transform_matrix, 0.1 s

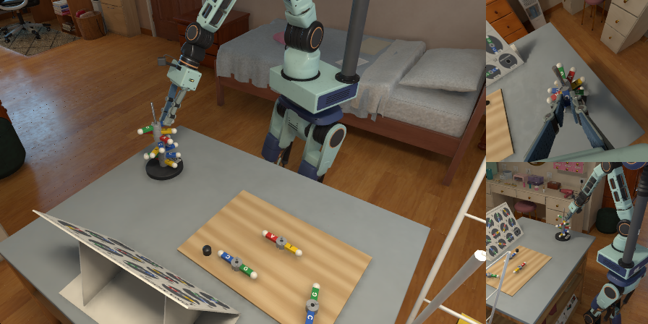R 572 -31 1036, 54 3 -84, 6 -100 0, 15. Base. Camera 892 942 1641, -42 -66 -63, -84 55 -2
matrix: 0.838 0.057 0.543 0.572 0.050 -0.998 0.027 -0.031 0.544 0.004 -0.839 1.036; gripper: 0.015
base: 0.000 0.000 0.000

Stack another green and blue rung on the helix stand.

matrix: 0.837 0.065 0.543 0.573 0.057 -0.998 0.032 -0.030 0.544 0.004 -0.839 1.036; gripper: 0.026
